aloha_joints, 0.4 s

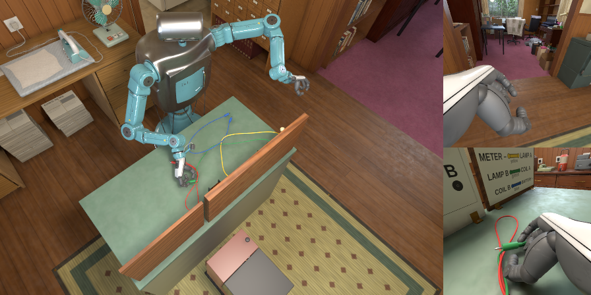R joints 18 33 -16 117 -11 -76 116, 572 -337 8, 69 22 -69, 30 -95 0, 15, tips 17 26 107, 17 68 108, 6 44 73. L joints 125 58 -125 106 -139 83 -14, 625 442 160, 70 6 -71, 7 -100 -1, 14, tips 17 -26 107, 17 -68 108, 6 -43 75. Torso joints 202. Base. Camera 1052 -645 1294, -36 37 -86, 67 74 4
[2.178, 1.020, -2.175, 1.847, -2.428, 1.456, -0.253, 0.15, 0.017, -0.026, 0.107, 0.017, -0.068, 0.108, 0.006, -0.043, 0.075, 0.317, 0.578, -0.286, 2.040, -0.198, -1.322, 2.023, 0.15, 0.017, 0.026, 0.107, 0.017, 0.068, 0.108, 0.006, 0.044, 0.073, 0.202, 0.000, 0.000, 0.000]

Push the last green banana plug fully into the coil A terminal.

[2.177, 1.020, -2.175, 1.847, -2.428, 1.456, -0.253, 0.15, 0.017, -0.026, 0.107, 0.017, -0.068, 0.108, 0.006, -0.044, 0.074, 0.286, 0.617, -0.243, 2.143, -0.155, -1.388, 2.003, 0.15, 0.017, 0.026, 0.107, 0.017, 0.069, 0.108, 0.006, 0.043, 0.074, 0.202, 0.000, 0.000, 0.000]
